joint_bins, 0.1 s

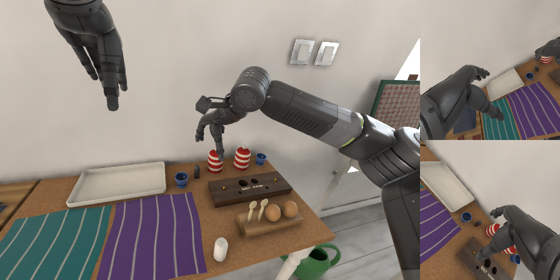R joints 119 47 -86 98 82 -75 38, 585 -186 203, 0 1 -100, 97 26 0, 96, tips 15 -12 123, 23 106 124, 6 106 125, -10 40 67, -21 39 59. L joints 137 15 -78 75 -95 101 -120, 536 24 384, 0 0 -100, -100 0 0, 96, tips 15 12 123, 21 -106 124, 4 -106 125, -13 -107 122, -28 -104 102. Torso joints 157. Base. Head -19 19. Camera 189 -32 478, 80 -31 -51, -32 -94 7

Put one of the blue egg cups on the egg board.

127 126 128 127 127 129 129 246 128 131 128 128 123 128 128 124 128 128 128 128 128 128 128 128 128 128 128 128 128 128 255 128 128 128 128 128 128 128 128 128 128 128 128 128 128 128 128 128 128 128 128 128
